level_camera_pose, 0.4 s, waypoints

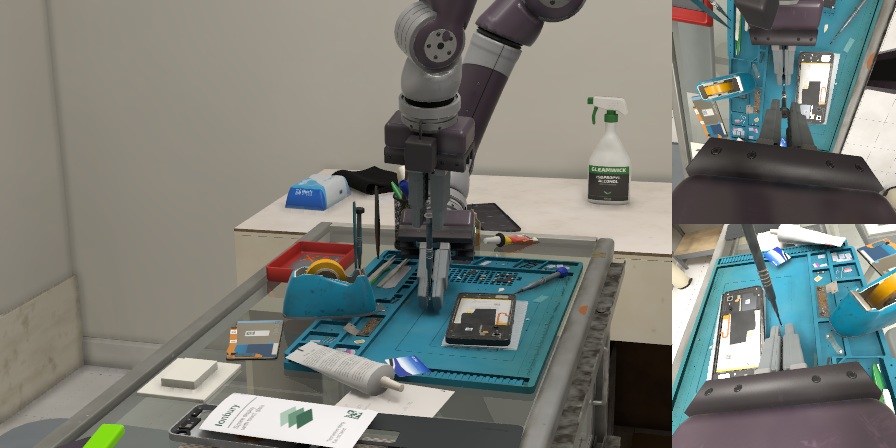R 103 461 1334, -16 59 -79, -98 0 20, 7. L 100 344 1290, 1 97 23, 93 8 -35, 14. Base. Camera 486, -1 26 96, 100 3 0
R526615583484559421402500520007 L525586572501597523593508465014 B500500500

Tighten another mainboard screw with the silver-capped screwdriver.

R526615584484559421402500520014 L525586572501597523594507465000
